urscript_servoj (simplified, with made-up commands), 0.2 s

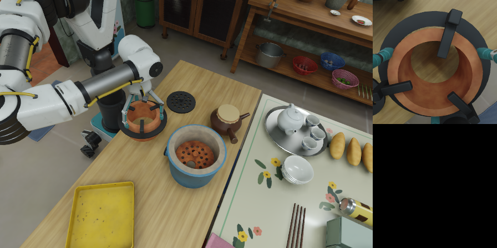R joints 83 52 -87 127 -98 90 51, 361 -140 862, 0 0 -100, -91 -41 0, 143, tips 0 -77 200, 67 39 200, -67 40 199. Torso joints 320. Camera 750 -540 1539, -26 55 -80, 84 53 9
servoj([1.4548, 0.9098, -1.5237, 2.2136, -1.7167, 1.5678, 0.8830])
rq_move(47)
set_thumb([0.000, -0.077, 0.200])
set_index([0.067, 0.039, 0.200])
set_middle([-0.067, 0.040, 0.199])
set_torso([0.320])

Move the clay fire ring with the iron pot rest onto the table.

servoj([1.4123, 0.9074, -1.5449, 2.2068, -1.7710, 1.5375, 0.8812])
rq_move(69)
set_thumb([0.000, -0.034, 0.200])
set_index([0.009, 0.006, 0.195])
set_middle([-0.010, 0.006, 0.194])
